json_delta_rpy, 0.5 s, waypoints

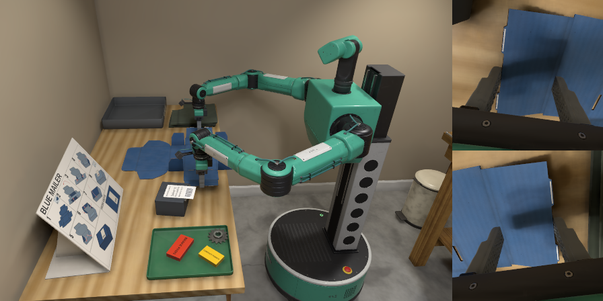R 666 -323 37, 0 6 -100, 1 -100 -6, 62. L 660 152 38, 1 -6 -100, 2 -100 7, 62. Base. Camera 663 1304 880, -8 -85 -52, -100 8 2

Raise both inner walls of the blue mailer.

{"right": {"position": {"x": 1.1, "y": -4.2, "z": 2.6}, "rotation": {"roll": 0.8, "pitch": 0.0, "yaw": 0.3}, "grip": 0.54}, "left": {"position": {"x": 0.1, "y": 5.0, "z": 3.0}, "rotation": {"roll": -0.8, "pitch": 0.0, "yaw": -0.2}, "grip": 0.55}, "base": {"forward": -0.1, "left": -0.1, "turn_left": 0.0}}
